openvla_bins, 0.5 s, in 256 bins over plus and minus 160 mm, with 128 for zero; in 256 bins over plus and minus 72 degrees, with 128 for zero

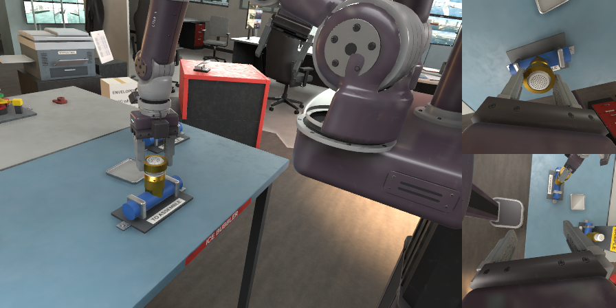R 120 -245 815, -41 91 6, -90 -42 10, 94. L -180 18 745, -11 89 43, 85 -15 51, 58. Base. Camera 490, 11 -89 -44

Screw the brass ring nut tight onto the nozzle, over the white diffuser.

128 128 128 128 128 128 255 127 132 130 128 128 128 135 128 128 128
